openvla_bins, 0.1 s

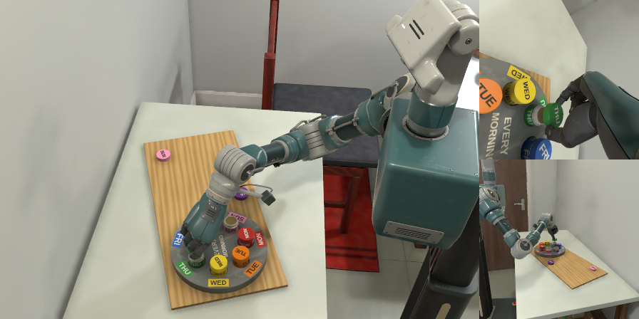R -99 202 1254, -38 59 71, -28 66 -70, 23, tips 15 19 124, 15 71 125, 7 45 65, -10 42 57, -22 41 52. Base. Camera 1110, 1 -72 -69

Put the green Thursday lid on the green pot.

128 130 130 128 128 128 21 128 128 128 128 128 128 128 128 128 128 128 128 128 128 128 128 128 128
